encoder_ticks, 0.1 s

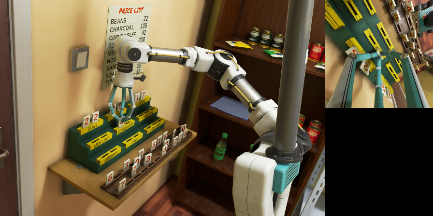R joints 125 18 -98 82 114 -93 -67, 675 -16 131, -6 1 -100, -65 76 4, 1, tips 0 -5 198, 9 5 200, -4 2 199. Torso joints 178. Base. Camera -80 733 711, 54 -72 -43, -74 -65 17
3474,2248,934,2979,3341,987,1285,1,0,-5,198,9,5,200,-4,2,199,178,0,0,2048

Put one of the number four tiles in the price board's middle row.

3473,2248,934,2978,3340,988,1284,0,0,-1,196,-2,-1,194,4,-2,194,178,0,0,2048
